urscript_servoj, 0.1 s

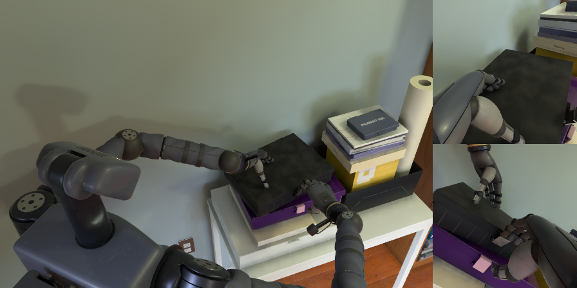R joints 42 56 -51 74 -40 36 97, 633 -290 237, 39 42 -82, 55 61 58, 54, tips 15 13 124, 21 82 125, 4 82 126, -12 81 122, -27 82 109. L joints 86 -1 -108 66 -138 49 -62, 677 -136 266, 21 -46 -86, -96 -26 -9, 96, tips 15 12 123, 21 -106 124, 4 -106 125, -12 -108 122, -28 -104 102. Torso joints 730. Camera -269 -483 1288, 65 38 -66, 45 -89 -6
servoj([0.7322, 0.9771, -0.8977, 1.2993, -0.6910, 0.6219, 1.6993]) # right
rq_move(111) # right
set_thumb([0.015, 0.013, 0.124]) # right
set_index([0.021, 0.082, 0.125]) # right
set_middle([0.004, 0.082, 0.126]) # right
set_ring([-0.012, 0.081, 0.122]) # right
set_little([-0.027, 0.082, 0.109]) # right
servoj([1.5080, -0.0119, -1.8808, 1.1456, -2.4149, 0.8476, -1.0756]) # left
rq_move(0) # left
set_thumb([0.015, 0.012, 0.123]) # left
set_index([0.021, -0.106, 0.124]) # left
set_middle([0.004, -0.106, 0.125]) # left
set_ring([-0.012, -0.108, 0.122]) # left
set_little([-0.028, -0.104, 0.102]) # left
set_torso([0.730])

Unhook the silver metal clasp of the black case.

servoj([0.7223, 0.9632, -0.8958, 1.2711, -0.6878, 0.6182, 1.6873]) # right
rq_move(130) # right
set_index([0.021, 0.077, 0.125]) # right
set_middle([0.004, 0.074, 0.124]) # right
servoj([1.5038, -0.0136, -1.8795, 1.1306, -2.4007, 0.8372, -1.0877]) # left
set_ring([-0.013, -0.106, 0.122]) # left
